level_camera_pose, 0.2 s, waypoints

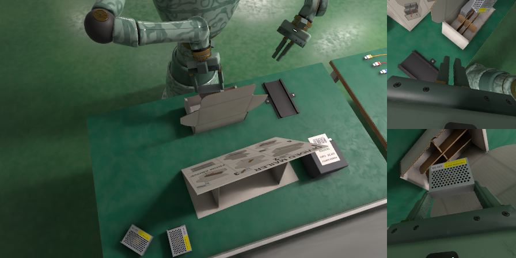R 78 755 530, 25 86 -45, 95 -31 -6, 86. L 343 725 657, -47 74 -48, -71 0 70, 10. Base. Camera 1737, 2 90 43, 100 -3 0
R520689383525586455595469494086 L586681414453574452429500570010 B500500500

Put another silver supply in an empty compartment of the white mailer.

R533691387520585451598486515070
